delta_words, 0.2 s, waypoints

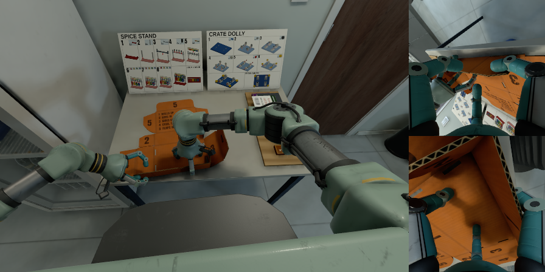R -57 665 353, 0 100 -3, -77 -2 -64, 89, tips 0 -50 146, 44 25 147, -50 28 146. L -219 615 272, 66 74 11, -73 67 -13, 50, tips 0 33 133, 28 -17 134, -28 -16 133. Base. Head -6 54. Camera 682, 0 81 59, 100 0 0

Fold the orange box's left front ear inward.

R right 3 down 13 near 3 tipnear 2 tipright 1 close 1t500500501i501501500m504499501 L left 2 down 1 away 34 tipaway 0 close 1t500500500i501500500m500500501 B500500500
